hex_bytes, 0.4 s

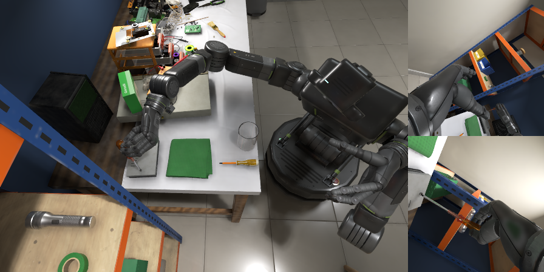R -271 582 311, -86 19 -48, 51 10 -86, 15, tips 15 30 124, 21 60 125, 4 60 124, -13 59 121, -28 57 110. L 252 482 194, -97 -5 22, 22 -8 97, 96, tips 15 12 123, 21 -106 124, 4 -106 125, -13 -107 122, -28 -104 102. Camera 1530, -6 86 51, 100 7 0

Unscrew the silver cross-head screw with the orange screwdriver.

8017D47F7380792728FF8800800800800800800800800800800800800800800800800804806800800800000800800800800800800800800800800800800800800800
